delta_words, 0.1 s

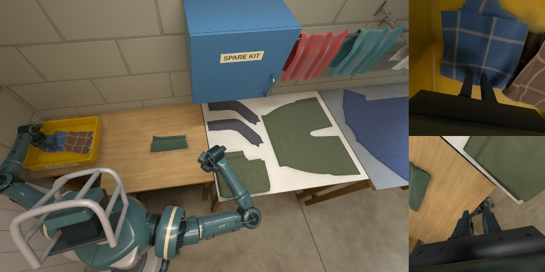R 29 921 322, -17 99 4, 85 16 -50, 33. L -907 1056 493, 1 100 -1, 99 -1 14, 17. Base. Camera 1080, 2 87 49, 100 -2 0

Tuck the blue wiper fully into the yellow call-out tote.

L left 2 down 1 open 13
